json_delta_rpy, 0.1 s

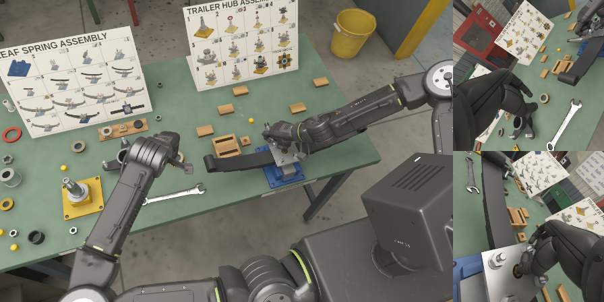R 479 -7 96, 6 6 -100, 76 64 8, 14, tips 14 21 91, 14 58 92, 5 37 63, -8 34 55, -18 33 50. L 453 308 233, 1 0 -100, -91 42 -1, 6, tips 12 -26 104, 13 -52 105, 5 -36 63, -8 -34 56, -18 -33 50. Base. Camera 38 318 988, 45 -17 -88, -30 -95 3

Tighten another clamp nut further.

{"right": {"grip": 0.08, "middle": {"middle_x": -0.2, "middle_y": -0.9, "middle_z": -0.9}}}
